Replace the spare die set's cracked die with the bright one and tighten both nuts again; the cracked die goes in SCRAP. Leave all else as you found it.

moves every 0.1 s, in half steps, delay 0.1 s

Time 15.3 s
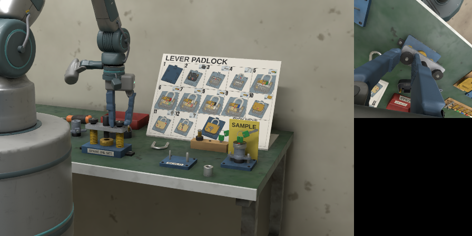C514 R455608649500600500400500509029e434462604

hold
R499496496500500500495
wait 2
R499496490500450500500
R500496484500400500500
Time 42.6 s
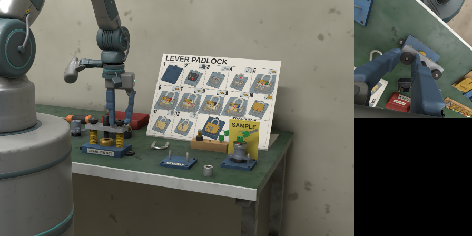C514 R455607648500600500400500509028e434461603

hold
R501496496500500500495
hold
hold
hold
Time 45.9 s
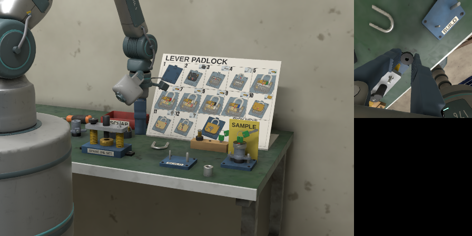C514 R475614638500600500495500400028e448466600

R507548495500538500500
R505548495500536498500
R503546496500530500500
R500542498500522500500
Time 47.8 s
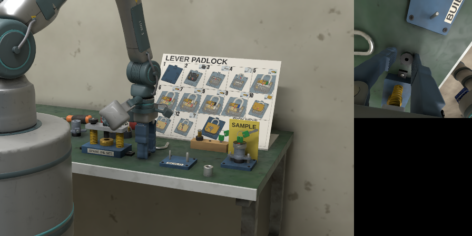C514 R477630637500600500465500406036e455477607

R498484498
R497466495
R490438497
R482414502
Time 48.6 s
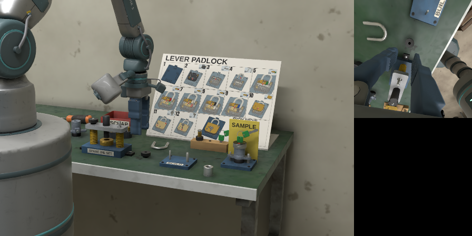C514 R466606640500600500465500406036e440460598

R400452537
R396466538
R398486536
R404504535
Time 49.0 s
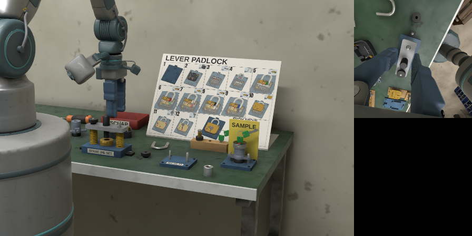C514 R448598647500600500465500406036e427455598

R430528525
R460546515
R487546506
R499532506
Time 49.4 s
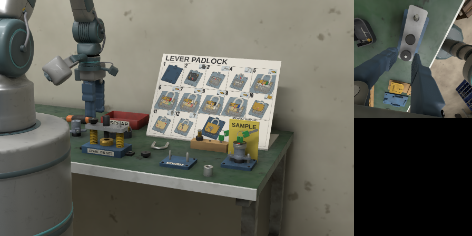C514 R436606652500600500465500406036e423459605

R502514502
hold
R500500500500500500482
hold
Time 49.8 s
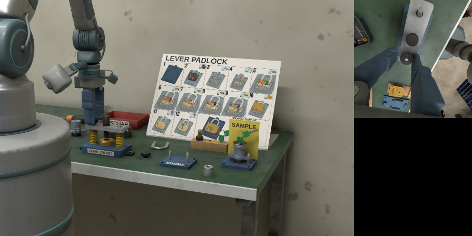C514 R436608652500600500465500406036e423461606

hold
hold
hold
hold
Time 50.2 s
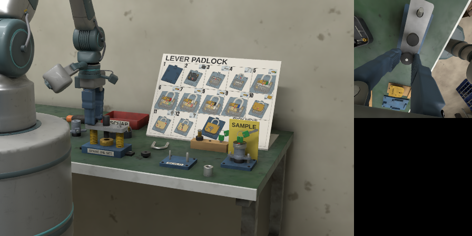C514 R436608652500600499465499406028e423461607

R503498496502484498500
R506498497502462498500
R511498495502432500500
R512498498502408500500
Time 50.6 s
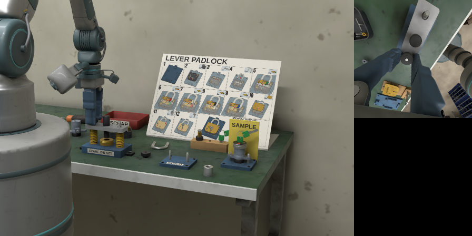C514 R437608652499600499490499401028e424461606

R514498500502394498500
R516498502502392498500
R514498504502392498500
R511498506502400498510
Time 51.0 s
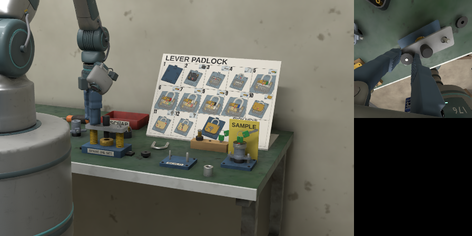C514 R439608653499600499561500420028e426462607

R510498501502436498506
R506498497502482498500
R497498492502546500500
R489498488502596500500
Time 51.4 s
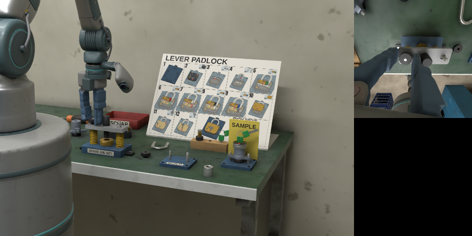C514 R440608653500600500573500432035e426462606

R486498488500622500500
R483498492500626500500
R480498495500626500500
R482496500500626500500
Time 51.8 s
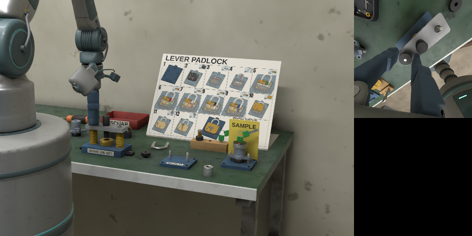C514 R437608651500600500495500400035e424461606

R483496504500626502500
R485498508500626502500
R486498512502626500500
R490498513502616500490
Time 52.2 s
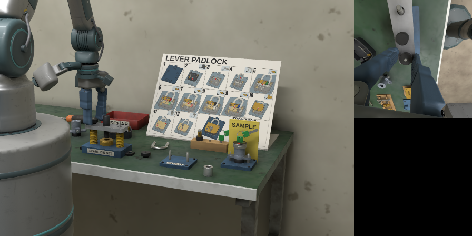C514 R434608654501600500413501450035e422461607

R497498508502576500500
R504498501500522502500
R507498495500456502500
R508496487500406500500
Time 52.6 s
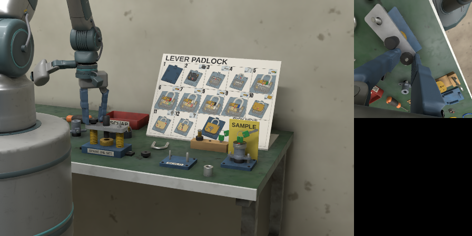C514 R434608654500600500408500460029e422461607

R512496487502378500500
R514496488500372500494
R516496490500372498500
R517496494501374496500
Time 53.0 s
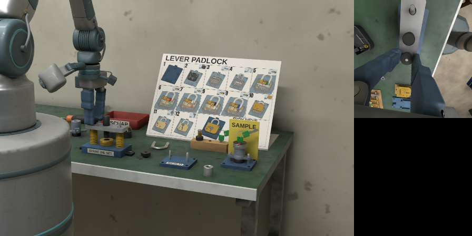C514 R436608652499600500472500404029e424461606

R516496498500376498500
R518496500500376498500
R516496504502374498500
R515496506503382496510
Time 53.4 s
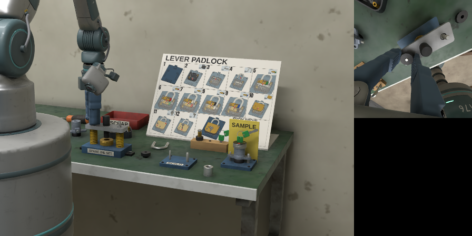C514 R439608653499600499557500418029e426461607

R512496504502424498506
R506498497502478498500
R497498490500546498500
R490498486500596498500
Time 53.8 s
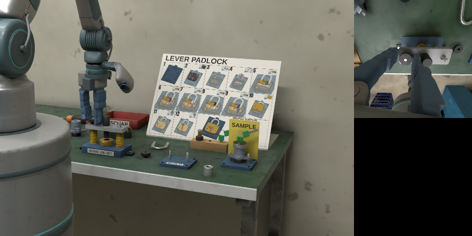C514 R440608653500600500573500432035e426462606

R485498490500622500500
R483498492500626500500
R482498496500626500500
R480498499500626500500
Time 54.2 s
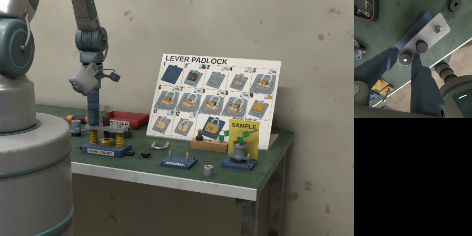C514 R437608651501600500484500401035e424461606

R481498503502626502500
R485498508502626502500
R488496511500626500500
R490496513500618500489
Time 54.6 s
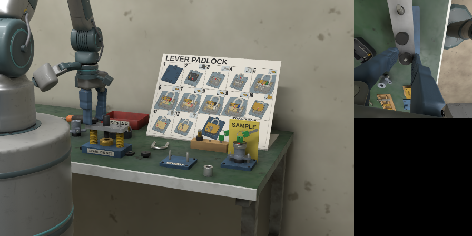C514 R434608654501600500413500450035e422461607

R497498510502576500500
R502498502502530502500
hold
R503498496
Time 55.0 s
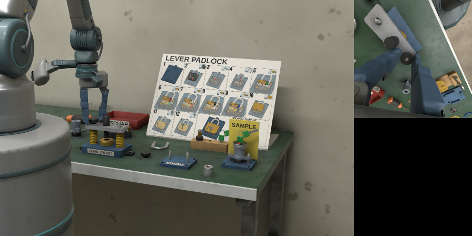C514 R434608655500600500404500472029e422461608

hold
R501498496500500500495
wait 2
R505498491500450500500
R508498485500400500500
R512498486500376500500
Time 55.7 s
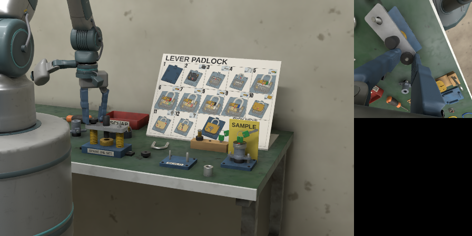C514 R434608654499600500413500451029e423461607

R514498486500374498500
R517498490500374498500
R517498494500374498500
R518498498500374498500
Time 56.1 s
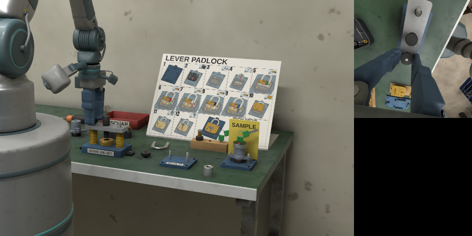C514 R436608652499600500482500402029e424461606

R518498500501374496500
R516498504501376496500
R515498506502384498510
R512498502502424498507
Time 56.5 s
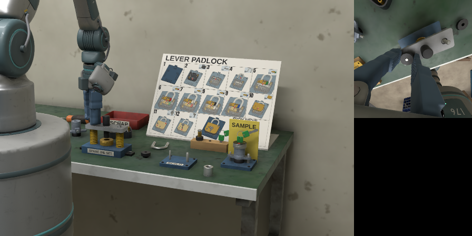C514 R439608653499600500565500424028e426462607

R508498497500478498500
R497498492500544498500
R489498488500596498500
R484496488500622500500
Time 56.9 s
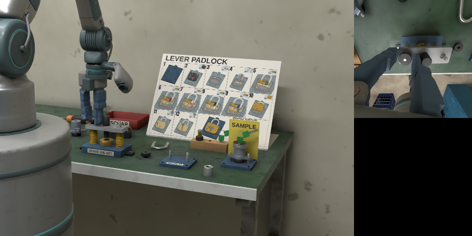C514 R440608653500600500567500425035e426461606

R481496491500626500500
R482498496500626500500
R482498500500626500500
R483498506500626502500
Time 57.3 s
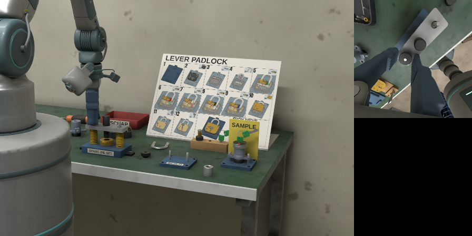C514 R437608651501600500484500401035e423461606

R483498508502626502500
R486498510502626500500
R490498511500618500489
R497498510500576502500
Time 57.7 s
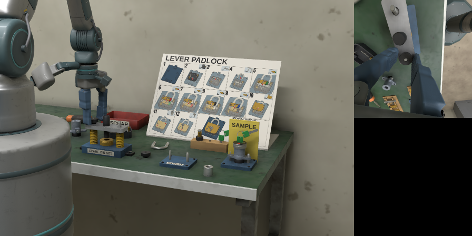C514 R433608654501600500413501450035e422461607

R504498503502522502500
R505496491502454500500
R508496487502404500500
R512496486500378500495
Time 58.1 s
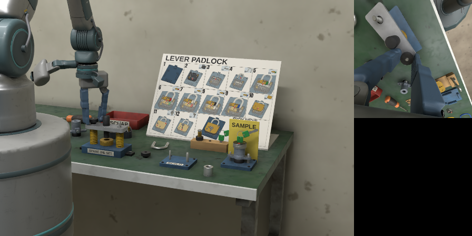C514 R434608654500600500418500443028e422461607

R514496486500374500500
R516496490500374498500
R517496492500374498500
R519496497501374496500
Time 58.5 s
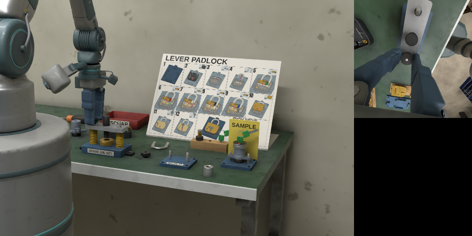C514 R436608652499600500482500402028e424461606

R518496500501374496500
R518496504503374496500
R515496506502382498510
R512496504502424498507
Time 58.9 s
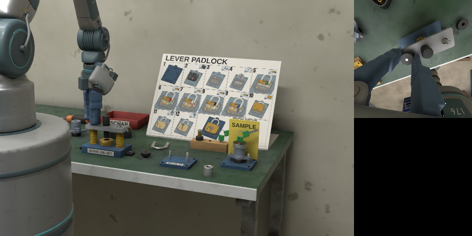C514 R439608653499600500565500424028e426462607

R508496497500478498500
R501496490500546498500
R492498487500596498500
R483498490502622498500
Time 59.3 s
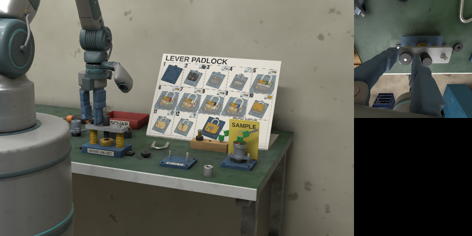C514 R440608652500600500566500425035e426461606

R481498491502626500500
R482498496500626500500
R484498500500626502500
R483498506500626502500
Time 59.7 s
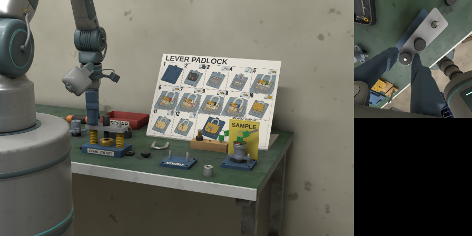C514 R437608651501600500484500401035e423461606

R483498508500626502500
R486498510500626500500
R490498511502618500489
R497498508502576500500
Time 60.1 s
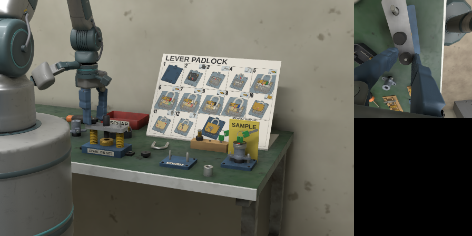C514 R434608654501600500413500450035e422461607

R501496504502530502500
R502496498
hold
R501496496500500500495
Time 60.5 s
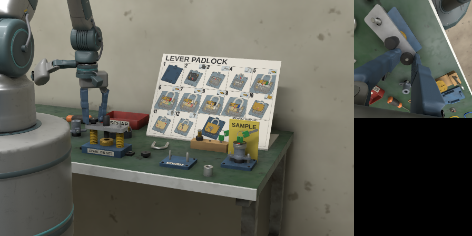C514 R434608655500600500404500471028e422461607

hold
hold
hold
R503496492500450500500
R508496487500402500500
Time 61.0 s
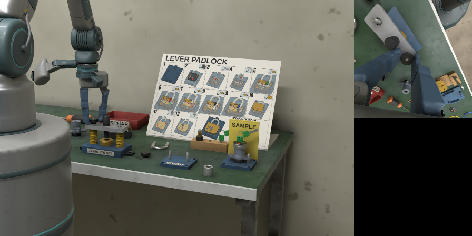C514 R434608655500600500405500469028e422461607

R512496486500376498500
R514496488500376498500
R516496490500374498500
R517496494500374498500
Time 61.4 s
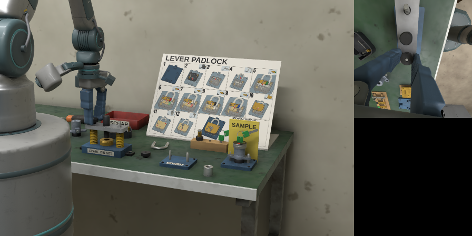C514 R436608653499600501461500408028e424461606

R519496497501374496500
R518496500501376496500
R518496504501376496500
R515496506500382498510
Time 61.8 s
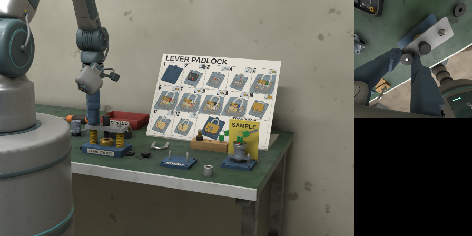C514 R439608653499600500547500412028e425461606

R512496504502424498507
R508496497502478498500
R497498490500544498500
R489498488500596498500
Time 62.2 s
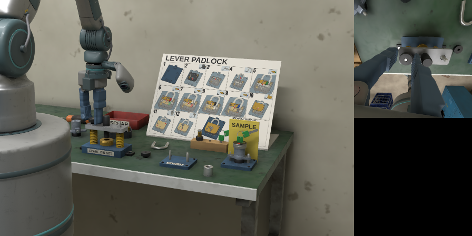C514 R440608653500600500573500432035e426461606

R483498490500622500500
R483498492500626500500
R482498496500626500500
R482498500500626500500
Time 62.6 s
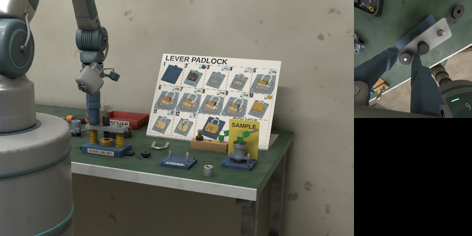C514 R438608651500600500507500400035e424461606

R483498504500626502500
R485498508502626502500
R486498512502626502500
R490496513500618500489
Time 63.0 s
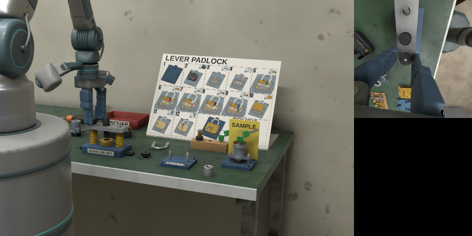C514 R434608653500600500426500432035e422461607

R497496508500576500500
R504498503502522500500
R507498493502456502500
R508498487500406500500
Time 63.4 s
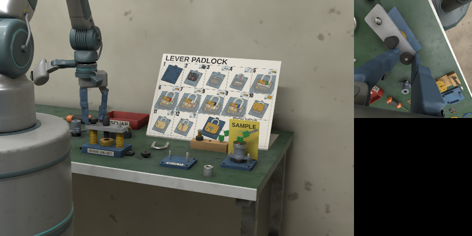C514 R434608655500600500406500467028e422461607

R512498486500378500500
R514498486500372498495
R516498490500374498500
R517498492500374498500
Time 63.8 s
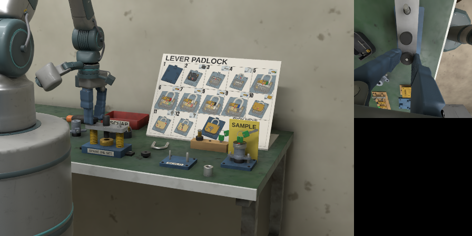C514 R436608652499600500471500404028e424461606

R519498497500374498500
R518498500500374498500
R518498504500374498500
R515498506502382498510
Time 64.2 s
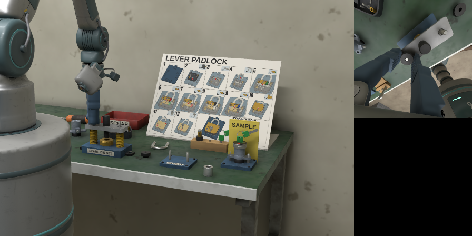C514 R439608653499600500556500417028e426461606

R512498504502424498507
R508498497503478496500
R499498490500544498500
R490496486500594498500
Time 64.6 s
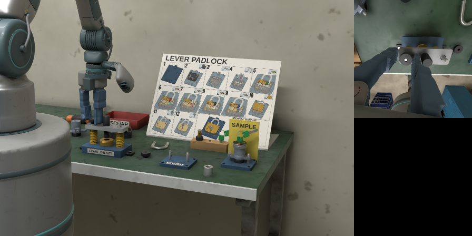C514 R440608653500600500573500432035e426461606

R483496490500622500500
R481498493500626500500
R482498496500626500500
R482498500500626500500
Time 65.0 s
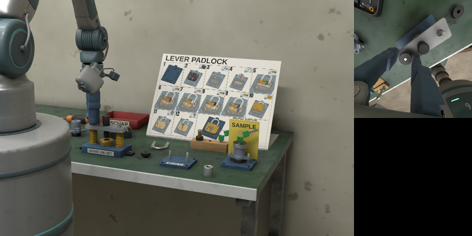C514 R437608652500600500507500400035e424460606

R483498504502626502500
R485498508502626502500
R488496511500626502500
R490496513500618502489
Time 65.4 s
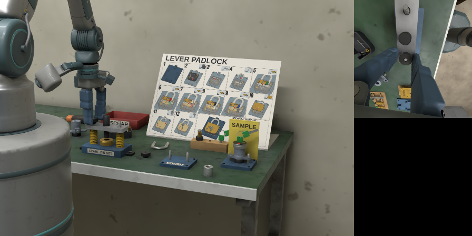C514 R434608653500600500427500432035e422461607

R497498510502576500500
R502498502502530500500
hold
hold
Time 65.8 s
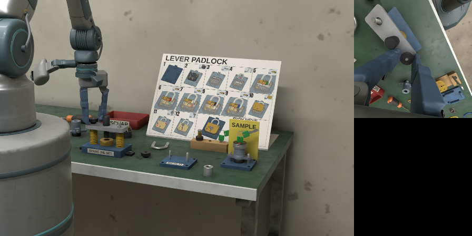C514 R434608655500600500404500471028e422461607

R503498496500500500500
R501498496500500500495
hold
hold
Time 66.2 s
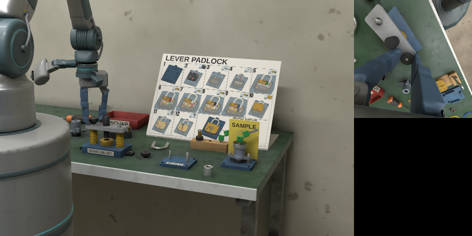C514 R434608655500600500404500471028e422461607

R505498491500450500500
R508498487500402500500
R512498486500376500500
R514498488498374498500
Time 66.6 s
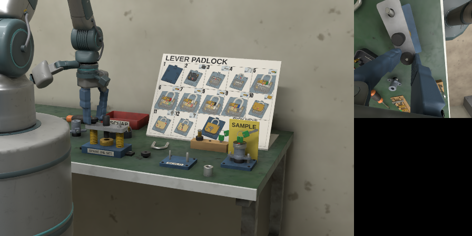C514 R435608653499600501433500426028e423461607

R517498490500374498500
R517498492500374498500
R519498497500374498500
R518498500501374496500
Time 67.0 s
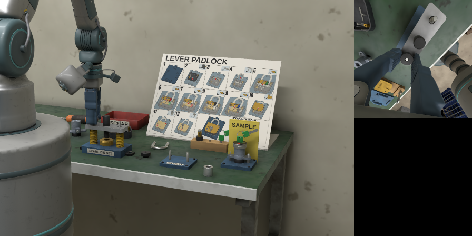C514 R437608652498600500516500401028e425461606

R518498504501374496500
R515498506503384496510
R512498504502424498507
R508498497502478498500
